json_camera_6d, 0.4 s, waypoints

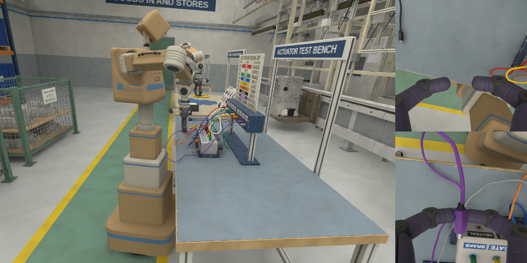R -80 4 1236, -5 95 31, -16 -32 93, 9, tips 0 -13 129, 0 12 129. L 0 -284 1754, -5 95 31, 40 31 -86, 24, tips 0 21 129, 0 -20 131. Base. Camera 550, 5 -95 -32
{"right": {"position": [-0.080, 0.004, 1.236], "rotation": [-0.985, 0.001, -0.171, -0.163, -0.316, 0.935], "gripper": 0.009, "thumb": [0.000, -0.013, 0.129], "index": [0.000, 0.012, 0.129]}, "left": {"position": [0.000, -0.284, 1.754], "rotation": [0.916, -0.079, 0.394, 0.398, 0.308, -0.864], "gripper": 0.024, "thumb": [0.000, 0.021, 0.129], "index": [0.000, -0.020, 0.131]}, "base": [0.000, 0.000, 0.000]}

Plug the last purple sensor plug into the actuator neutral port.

{"right": {"position": [-0.080, 0.005, 1.236], "rotation": [-0.985, 0.001, -0.171, -0.163, -0.318, 0.934], "gripper": 0.000, "thumb": [0.000, 0.001, 0.120], "index": [0.000, -0.008, 0.117]}, "left": {"position": [0.000, -0.284, 1.754], "rotation": [0.916, -0.080, 0.394, 0.398, 0.309, -0.864], "gripper": 0.024, "thumb": [0.000, 0.021, 0.130], "index": [0.000, -0.020, 0.131]}, "base": [-0.010, 0.026, 0.004]}
